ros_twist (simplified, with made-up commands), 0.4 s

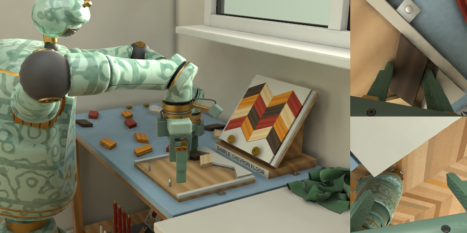R 417 -382 215, 0 0 -100, 0 -100 0, 110. L 541 172 26, 0 1 -100, 62 78 0, 43. Base. Camera 280 -1358 628, 13 95 -29, 99 -13 0

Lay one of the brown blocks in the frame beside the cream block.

right_twist: {linear: {x: 0.000, y: 0.000, z: 0.000}, angular: {x: 0.00, y: 0.00, z: 0.00}}
right_gripper: {position: 0.110}
left_twist: {linear: {x: -0.001, y: 0.000, z: 0.000}, angular: {x: 0.00, y: 0.00, z: 0.00}}
left_gripper: {position: 0.058}
cmd_vel: {linear: {x: 0.000, y: 0.000}, angular: {z: 0.000}}
